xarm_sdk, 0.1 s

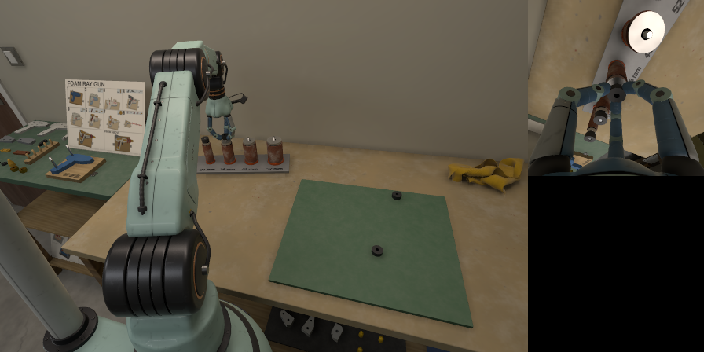R 626 208 129, 1 0 -100, -99 -12 -1, 21, tips 0 -17 145, 17 10 146, -16 9 146. Base. Camera -204 -253 664, 73 29 -62, 30 -95 -9
arm.set_servo_cartesian([625.8, 208.5, 128.9, -179.5, -0.2, -83.0])
arm.set_gripper_position(123)
arm.move_thumb(0.0, -17.4, 145.5)
arm.move_index(16.5, 9.8, 145.9)
arm.move_middle(-15.7, 9.4, 146.2)
base.move(0.0, 0.0, 0.0)

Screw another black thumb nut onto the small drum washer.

arm.set_servo_cartesian([626.2, 208.5, 129.2, -179.4, -0.2, -83.0])
arm.set_gripper_position(37)
arm.move_thumb(-1.0, -3.1, 138.1)
arm.move_index(-2.0, 0.8, 135.9)
arm.move_middle(4.8, -2.4, 134.1)
base.move(0.1, 0.1, 0.0)
